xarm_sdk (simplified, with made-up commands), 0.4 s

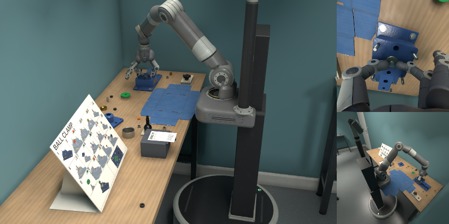R 543 -308 66, 2 -7 -100, 98 21 0, 16, tips 0 -21 157, 30 109 169, 0 18 160, -30 111 168. Base. Camera -110 1823 953, 21 -87 -45, -97 -23 -1
arm.set_servo_cartesian([543.3, -307.5, 66.3, 180.0, 4.1, 102.1])
arm.set_gripper_position(89)
arm.move_thumb(0.0, -21.4, 157.4)
arm.move_index(30.3, 109.0, 168.8)
arm.move_middle(0.0, 17.8, 159.5)
arm.move_ring(-30.3, 110.8, 167.7)
base.move(0.0, 0.0, 0.0)

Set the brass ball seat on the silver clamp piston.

arm.set_servo_cartesian([543.4, -307.6, 72.3, 180.0, 4.1, 102.1])
arm.set_gripper_position(97)
arm.move_thumb(0.0, -21.4, 157.7)
arm.move_index(30.3, 123.7, 157.6)
arm.move_middle(0.0, 18.9, 159.9)
arm.move_ring(-30.3, 123.8, 157.2)
